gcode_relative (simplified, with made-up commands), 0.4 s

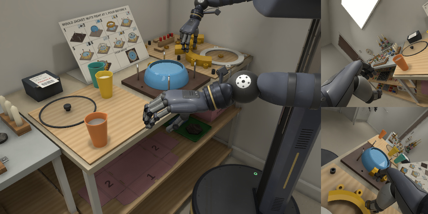R 336 -395 909, 0 0 -100, 49 87 0, 64, tips 15 7 125, 24 86 126, 6 86 126, -10 40 66, -22 39 59. L 374 354 992, 50 7 -87, -86 -11 -50, 44, tips 15 -18 124, 21 -76 125, 4 -77 125, -12 -77 121, -27 -78 109. Base. Camera 291 866 1396, 13 -82 -56, -99 -15 -1

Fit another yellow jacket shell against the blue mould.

T1 G91 G1 X-19.9 Y-9.9 Z-6.1 A-0.2 B0.0 C-2.7 S64.0
T2 G91 G1 X0.0 Y0.0 Z0.0 A0.0 B0.0 C0.0 S43.8
